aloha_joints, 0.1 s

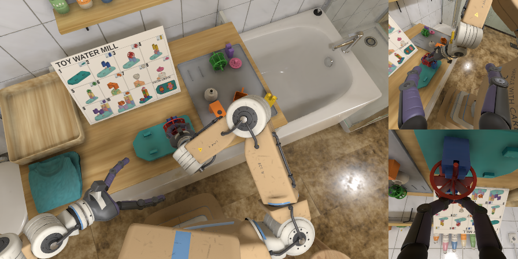R joints 116 5 -125 122 -66 -38 112, 466 -131 975, 72 4 -69, -6 100 0, 0, tips 0 -5 145, 0 6 146. L joints 98 32 -40 144 -74 5 -115, 275 16 1215, 25 -82 -52, -89 -40 21, 126, tips 0 75 146, 0 -74 147. Torso joints 507. Base. Camera 141 -80 1880, 30 -12 -95, -37 -93 0
[1.712, 0.556, -0.702, 2.507, -1.286, 0.087, -2.013, 1.00, 0.000, 0.075, 0.146, 0.000, -0.074, 0.147, 2.030, 0.087, -2.179, 2.128, -1.158, -0.661, 1.961, 0.00, 0.000, -0.005, 0.145, 0.000, 0.006, 0.146, 0.507, 0.000, 0.000, 0.000]

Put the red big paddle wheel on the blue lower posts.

[1.712, 0.556, -0.702, 2.507, -1.286, 0.087, -2.013, 1.00, 0.000, 0.075, 0.146, 0.000, -0.074, 0.147, 2.017, 0.084, -2.187, 2.121, -1.155, -0.674, 1.961, 0.00, 0.000, 0.023, 0.124, 0.000, -0.037, 0.111, 0.507, 0.000, 0.000, 0.000]
